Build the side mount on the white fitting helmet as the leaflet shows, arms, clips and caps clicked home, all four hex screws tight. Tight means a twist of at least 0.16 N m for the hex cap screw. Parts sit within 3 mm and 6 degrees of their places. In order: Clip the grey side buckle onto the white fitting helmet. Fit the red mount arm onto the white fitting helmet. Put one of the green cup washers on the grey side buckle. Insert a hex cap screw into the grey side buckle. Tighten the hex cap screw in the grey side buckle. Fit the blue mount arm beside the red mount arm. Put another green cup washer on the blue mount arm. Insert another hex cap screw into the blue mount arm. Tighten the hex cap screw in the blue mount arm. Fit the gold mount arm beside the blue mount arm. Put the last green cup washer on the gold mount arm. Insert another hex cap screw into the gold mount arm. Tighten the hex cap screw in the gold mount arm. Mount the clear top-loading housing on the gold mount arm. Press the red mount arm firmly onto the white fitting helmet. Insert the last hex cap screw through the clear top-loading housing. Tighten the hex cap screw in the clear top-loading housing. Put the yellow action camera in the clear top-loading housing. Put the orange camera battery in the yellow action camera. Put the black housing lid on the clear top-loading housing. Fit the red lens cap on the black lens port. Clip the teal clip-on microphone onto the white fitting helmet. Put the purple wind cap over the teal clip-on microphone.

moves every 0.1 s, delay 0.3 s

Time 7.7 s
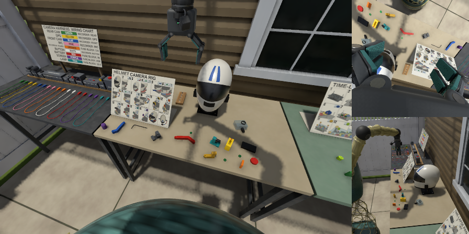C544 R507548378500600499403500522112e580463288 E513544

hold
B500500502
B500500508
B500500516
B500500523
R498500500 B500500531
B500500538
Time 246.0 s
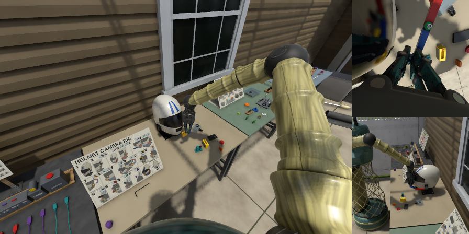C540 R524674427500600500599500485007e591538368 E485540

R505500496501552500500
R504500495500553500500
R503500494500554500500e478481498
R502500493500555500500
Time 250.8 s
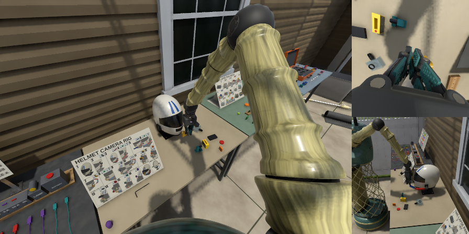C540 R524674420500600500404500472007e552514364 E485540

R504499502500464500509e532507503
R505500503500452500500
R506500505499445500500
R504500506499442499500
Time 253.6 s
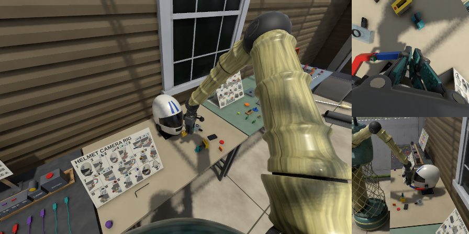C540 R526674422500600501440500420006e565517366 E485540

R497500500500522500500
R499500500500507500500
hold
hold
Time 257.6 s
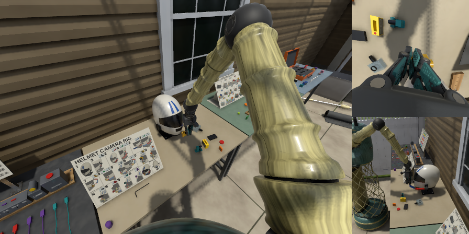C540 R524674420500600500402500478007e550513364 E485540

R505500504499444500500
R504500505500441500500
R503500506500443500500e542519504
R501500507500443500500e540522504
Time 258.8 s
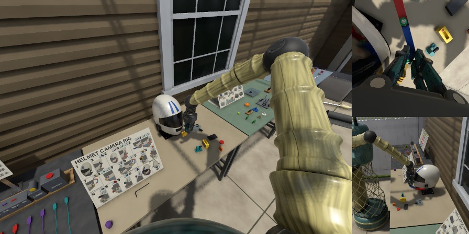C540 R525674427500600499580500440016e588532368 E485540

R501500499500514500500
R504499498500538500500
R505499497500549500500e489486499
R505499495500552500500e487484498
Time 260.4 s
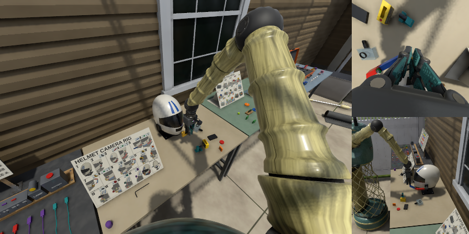C540 R525674421500600501412500452007e559515365 E485540

hold
R500500500
R500500500500496500510
R502500501500481500509
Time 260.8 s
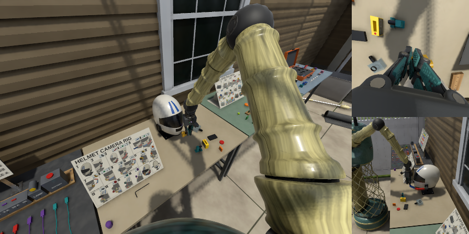C540 R524674420500600500402500478007e551513364 E485540

R504500502500465500500
R506500503500452500500
R505500504500445499500
R504500506500442499500e543518504
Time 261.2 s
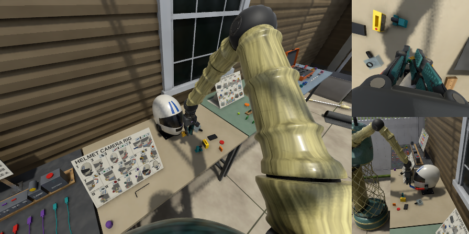C540 R524674420500600500406500466015e554514365 E485540

R502500506500442500500
R501500507500443500500
R500500507500445500500
R497500506500446500500
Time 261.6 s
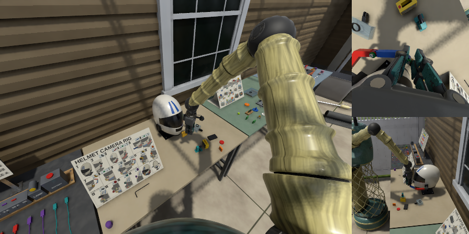C540 R526674422500600500458500409016e570520366 E485540

R496500505500447500500e523521502
R495499505500448499500e520521502
R495500504500448500500
R494500502500451500500
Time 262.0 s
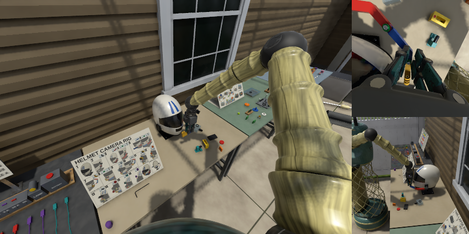C540 R526674426500600500551500414016e584529367 E485540

R494500501500455500484
R496499500500480500500
R502500499500515500500e499497499
R504500498501538500500
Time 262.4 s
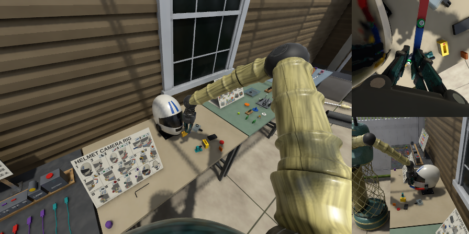C540 R524674427500600499596500473016e591537368 E485540

R505500496501548500500
R505500495500553500500e487483498
R504500494500554501500
R503500494500553501500
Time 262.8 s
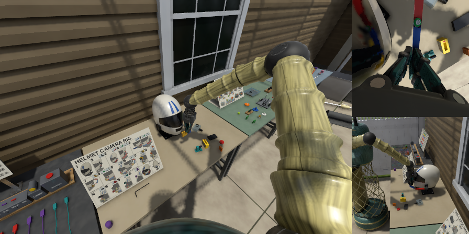C540 R525674427500600500586500449007e590536368 E485540

R502500493499554500500
R500500493499555500500e472481498
R498500492500557500500e468481498
R497500493500557500500e464482498
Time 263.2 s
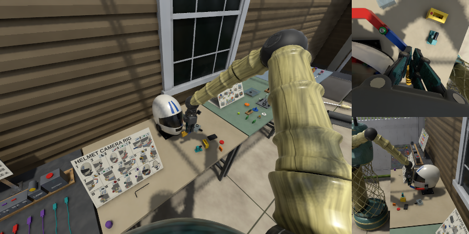C540 R526674425499600500522501402006e583528367 E485540

R496500494500558500500
R495500495500557500500
R494500496500550500500
R495500498500539500500
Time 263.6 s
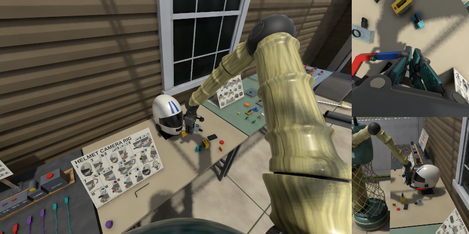C540 R526674422500600501440500420006e569519366 E485540

R498500499500522500500
R500500499500507500500
hold
hold
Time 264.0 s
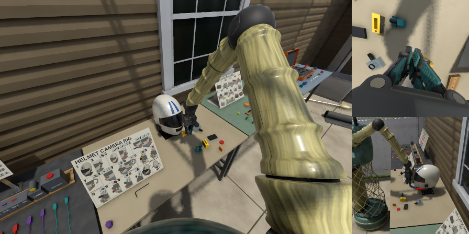C540 R524674420500600501404501472006e553514364 E485540

R501500500500482500510
R503499501499464500500
R505500503499453500500e539512504
R506501505500445500500e544516504
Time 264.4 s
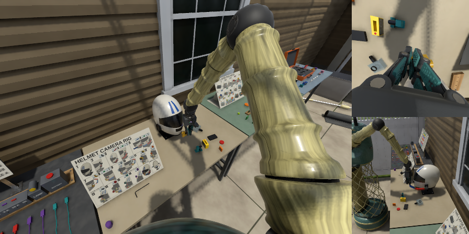C540 R524674420500600501402500478006e551513364 E485540

R505500506500442499500e543518504
R502499506500443499500
R500499506500443500500
R499500506500444500500
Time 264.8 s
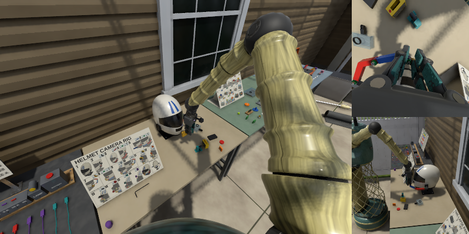C540 R526674422500600500438500421017e567518366 E485540

R498500507500446500500
R497501506500447500500e524522502
R496500505500447500500e520521502
R495500504500447500500e518519501
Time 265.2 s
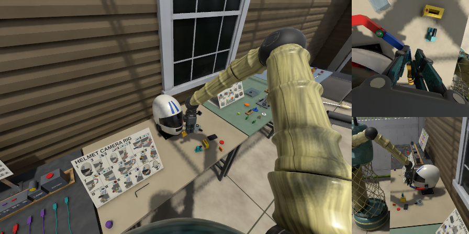C540 R526674425500600500530500405017e582527367 E485540

R493499502500450500500e517522502
R493500501500455500500e515519501
R497500501501477500483e508509500
R501500500501511500500
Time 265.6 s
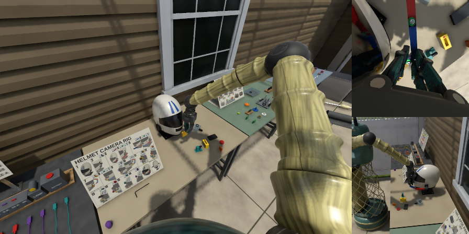C540 R525674427500600500590500456017e591535368 E485540

R503499498500536500500e484480499
R505500496500549501500e475473499
R505500495500553500500e477475498
R504500494500555500500e478479498
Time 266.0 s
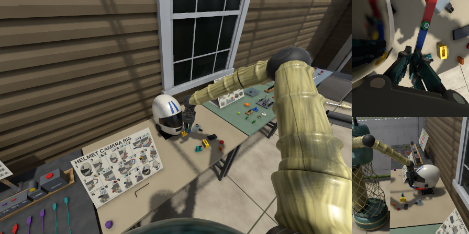C540 R524674428500600500595500468007e594540368 E485540

R503500493500556500500e476480498
R502500493500556500500
R500500493500555500500
R498500493500556500500
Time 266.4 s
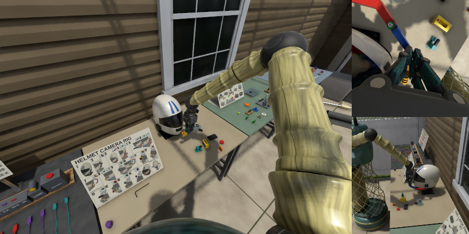C540 R526674426499600500542501409006e584529367 E485540

R497500493499558500500
R496500494499558501500
R495500495500556500500
R495500496500551500500e464490496
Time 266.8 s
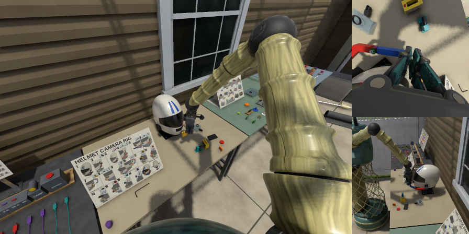C540 R526674422500600501458501409006e570520366 E485540

R495500498500539500500e475495498
R497500499500522500500
hold
hold
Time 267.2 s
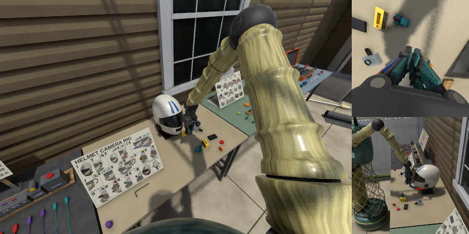C540 R525674421500600501409500460006e554514364 E485540

R500500500500497500510
R502499501500483500500
R504499502500466500500
R505501503499453500500
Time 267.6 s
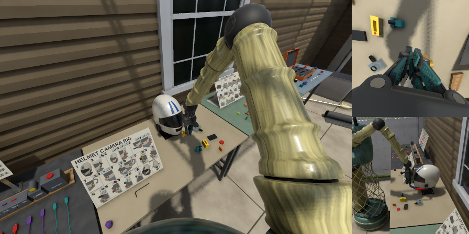C540 R524674420500600500402500478006e550513364 E485540

R506501504499445499500
R504500505500443499500
R502499506500442500500
R500499507500444500500e540521503
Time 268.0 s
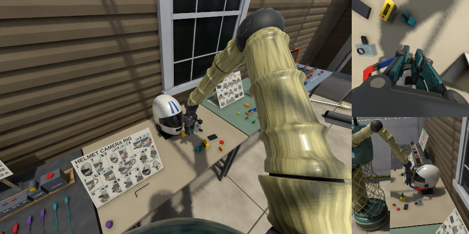C540 R526674421500600500429500429016e560516365 E485540

R500500507500445500500
R499501506500445500500
R496500506500445500500
R494500505500446500500
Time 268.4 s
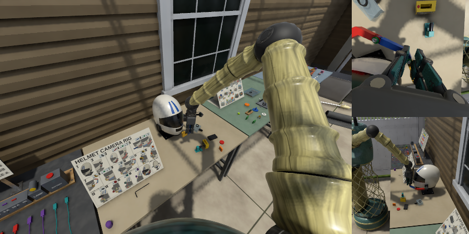C540 R527674424500600500509500400016e577523367 E485540

R494500504500446500500e519521502
R494500502500450500500e516518501
R495500501500457500484e511513501
R497500500500480500500
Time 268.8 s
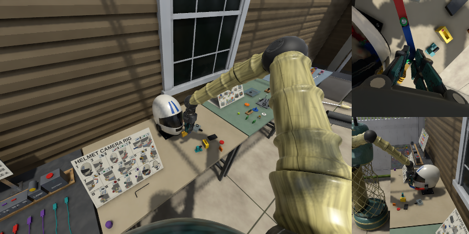C540 R525674427500600500580500440016e587532368 E485540

R501499500501514500500
R504501498501538500500
R505500497500550501500e489486498
R505500495500553501500e487484498
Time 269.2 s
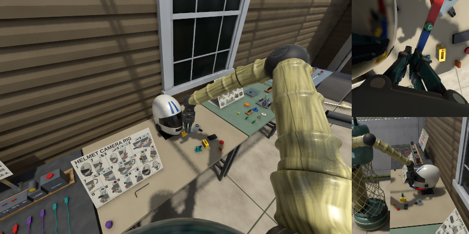C540 R524674428500600499598500480007e592538368 E485540

R504500494500554500500e482481498
R503500494500555500500e477480498
R501500493500556500500e473480498
R500500493499555500500
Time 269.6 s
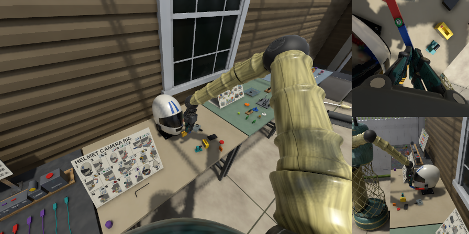C540 R526674426499600500559501419007e587531367 E485540

R499500493500556500500
R497500493499557500500
R496500494499557500500
R495500495500555500500
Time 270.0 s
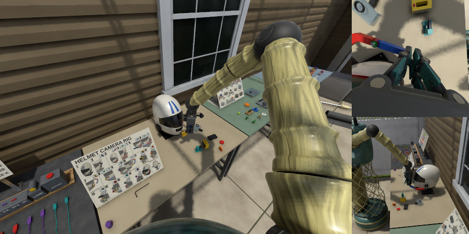C540 R526674423499600501478500402007e576522366 E485540

R495500496500549500500e467491497
R496500497500536500500e477495498
R498500499500518500500e488498499
R500500499499505500500
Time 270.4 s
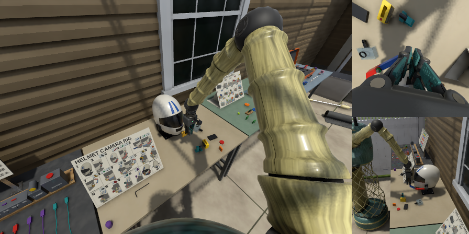C540 R525674421500600501413500451007e558515365 E485540

hold
hold
R500500499500500500510
R500500499500500500509
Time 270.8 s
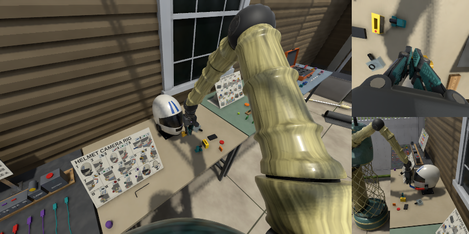C540 R524674420500600500404500473007e553514364 E485540

hold
hold
R499500501500497500500
R501499501500483500500
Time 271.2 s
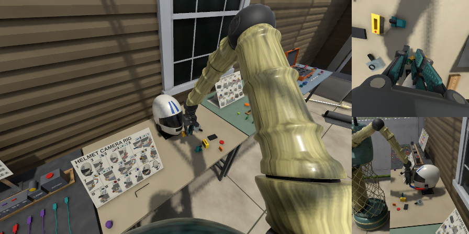C540 R524674420500600500404500473016e553514364 E485540

R504499502500467500500
R506500503500455499500
R505500504500448499500
R503500504500450500500
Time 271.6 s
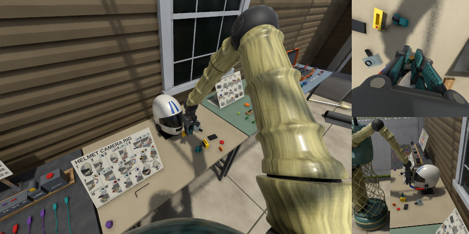C540 R524674420500600500407500462016e555514364 E485540

R501500504500459500484
R500499503500477500500
R500499501
hold
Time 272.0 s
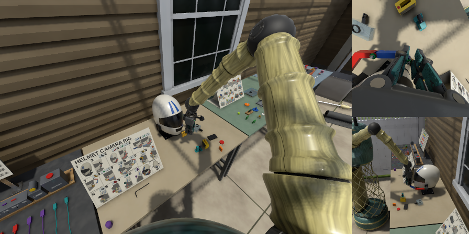C540 R526674422500600500463500407016e569519366 E485540

R499500499500501500500
R499500499500508500500
R500500498500515500500
R499500497500518500500
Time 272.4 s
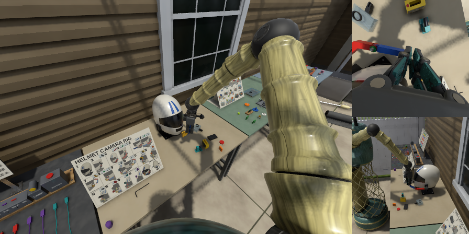C540 R527674423500600500475500403007e574521366 E485540

R499500498500517500500e491496499
R500500498500510500500
R500500499500504500500
hold
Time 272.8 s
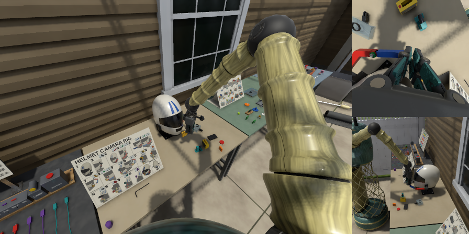C540 R526674422500600501456500410007e570519366 E485540

hold
R499500498500511500500
R498500497500523500500
R497500497499530500500
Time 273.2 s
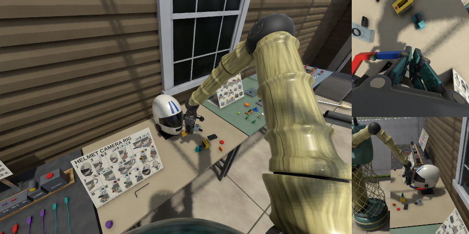C540 R526674422500600501451500413007e568518366 E485540

R496500497499533500500
R497500497500531500500
R497500498500526500500
R498500499500515500500
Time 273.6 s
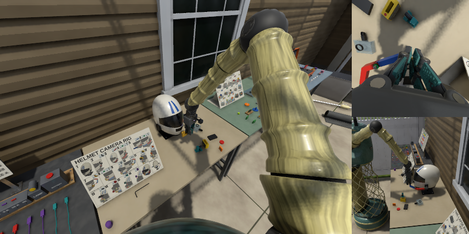C540 R525674421500600500424500435007e562516365 E485540

hold
hold
R500500500500499500510
hold
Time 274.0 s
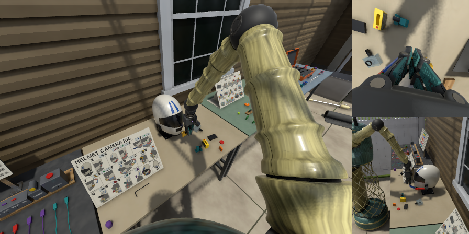C540 R524674421500600500407500462006e554514364 E485540

hold
hold
R500500500500497500500e506501501
R502500500500483500500e516504502
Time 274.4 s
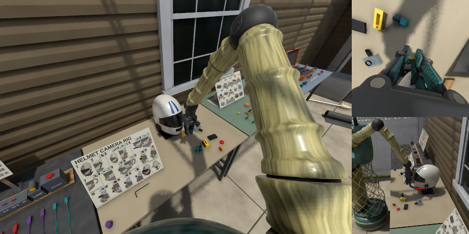C540 R524674421500600500408500462016e554514364 E485540

R504500502500467500500
R504500504500455500500
R504500505500448499500
R503500504500451499500
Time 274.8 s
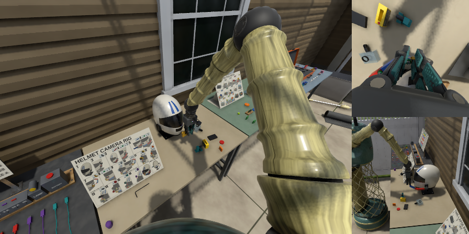C540 R525674421500600500416500445016e557515365 E485540

R501499504500460500484e530515502
R500499503500477500500e520510501
R501500501500493500500
hold
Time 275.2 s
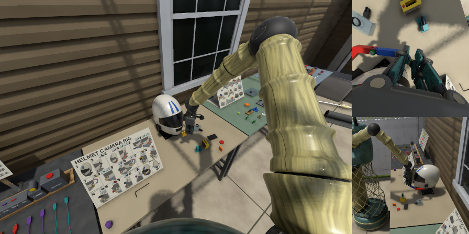C540 R526674423500600500474500403016e571520366 E485540

hold
hold
R500500499500504500500
R499500499500509500500
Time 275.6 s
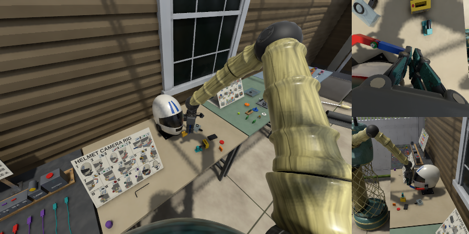C540 R527674424500600500487500401006e577523366 E485540

R499500498500511500500
R500500498500510500500
R500501499500507500500
R500500499500505499500
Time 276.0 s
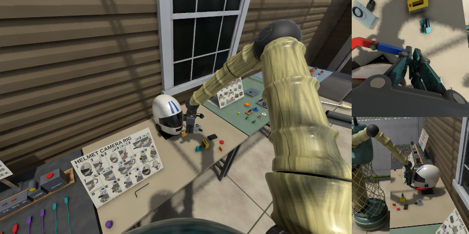C540 R526674423499600500479500402006e575522366 E485540

R500500499500505499500
R500501499500504500500
R500500499499504500500
R500500499499504500500
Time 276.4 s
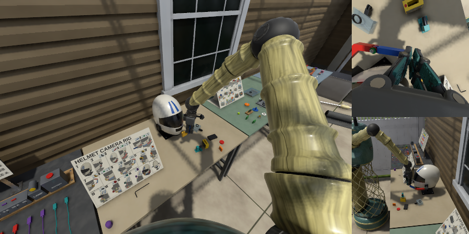C540 R526674423500600501470501405006e573521366 E485540

R500501499500504500500
R500500499500504500500
R500500499500504500500
R500500499500504500500
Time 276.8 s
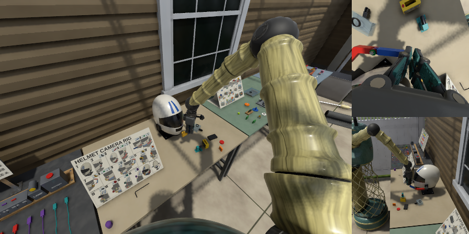C540 R526674423499600500465500406006e572520366 E485540

R500500499500504499500
R500500499500505499500
R500500499500507500500
R500500499500509500500
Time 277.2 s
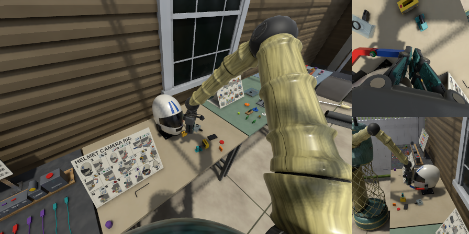C540 R526674422499600500460500408006e571520366 E485540

R500500499500508500500
R499501499500505500500
R500500500500499500500
hold
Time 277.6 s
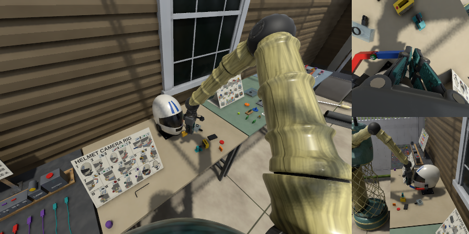C540 R526674422500600500451500413006e569519366 E485540

R500500500
hold
hold
R500500500500499500510
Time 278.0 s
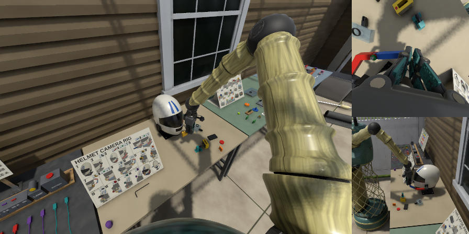C540 R526674422499600500451500413006e569519366 E485540

hold
R500500500500500500500
hold
hold
R499497499
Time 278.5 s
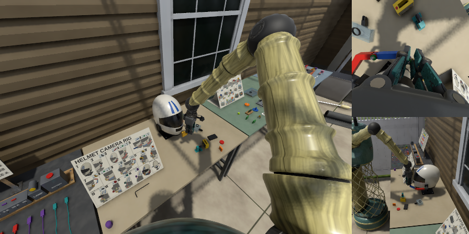C540 R526674422499600500452500412017e569519366 E485540

R499495499
R500492500
R501490501
R506487504
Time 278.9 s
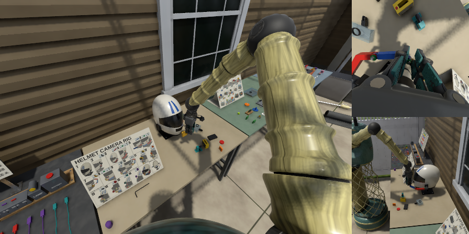C540 R526674422499600500452500412016e569518366 E485540

R514486510499500499500
R524487519498500498500
R532490529497500497540
R536495538496500496540
